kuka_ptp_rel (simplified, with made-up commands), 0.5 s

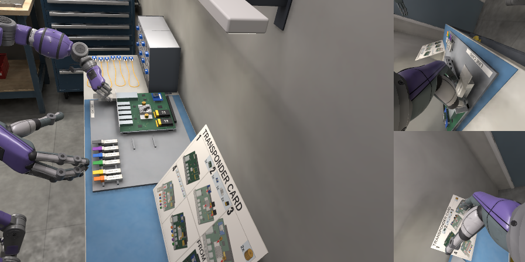R joints 38 75 41 139 -115 95 -42, 421 -356 414, 86 43 -27, 35 -89 -30, 96, tips 15 -12 123, 21 106 124, 4 106 125, -13 107 122. L joints 84 80 -77 88 139 -43 -128, 519 377 42, 64 -2 -77, 2 100 -1, 22, tips 16 -21 124, 15 -72 125, 7 -45 63, -10 -43 56. Torso joints 440. Base. Camera 487 -845 815, 28 74 -61, 96 -27 11

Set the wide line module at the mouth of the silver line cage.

R: PTP_REL {A1 -0.07, A2 0.19, A3 -0.31, A4 -0.15, A5 -0.14, A6 -0.30, A7 0.11}
L: PTP_REL {A1 0.42, A2 -2.08, A3 0.47, A4 -2.61, A5 -0.77, A6 -1.03, A7 0.44}
L: GRIP(6.8)
L: SET_thumb({thumb_x 0.0, thumb_y 4.4, thumb_z 1.3})
L: SET_index({index_x -0.6, index_y -4.6, index_z 1.0})
SET_base({forward -0.2, left 0.1, turn_left 0.04})
